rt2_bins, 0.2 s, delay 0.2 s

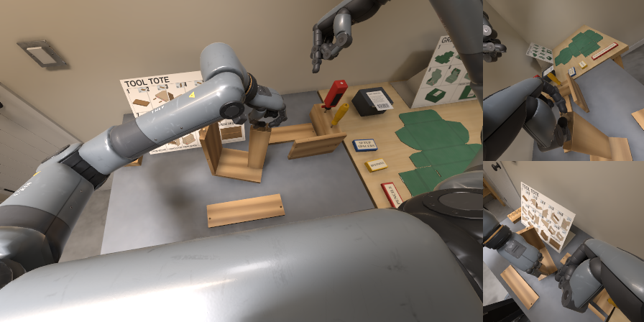R 466 -247 424, -57 27 -77, 81 33 -48, 0, tips 23 43 81, 23 47 124, 6 44 75, -13 40 67. L 430 -134 282, 1 -4 -100, -17 98 -4, 0, tips 16 -34 107, 25 -56 109, 6 -45 63, -14 -43 56. Base. Head -9 62. Camera 113 -10 698, 46 -7 -89, -16 -99 0

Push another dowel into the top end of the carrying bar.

0 128 128 128 128 128 128 255 128 128 128 128 128 128 128 128 128 128 128 128 128 128 128 128 128 128 242 128 128 128 128 127 128 128 128 130 128 128 129 128 128 128 128 128
